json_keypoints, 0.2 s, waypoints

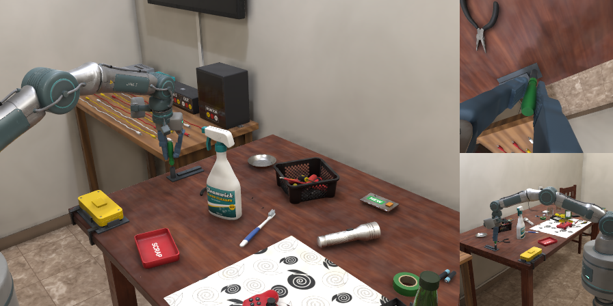R 697 -396 91, 12 1 -99, 1 100 1, 17. Base. Camera -770 -752 780, 90 9 -42, 8 -100 -5
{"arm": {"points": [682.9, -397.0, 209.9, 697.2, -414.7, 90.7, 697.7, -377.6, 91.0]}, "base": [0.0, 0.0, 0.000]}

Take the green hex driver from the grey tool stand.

{"arm": {"points": [682.0, -397.7, 239.1, 696.4, -407.1, 119.9, 696.6, -386.6, 120.1]}}
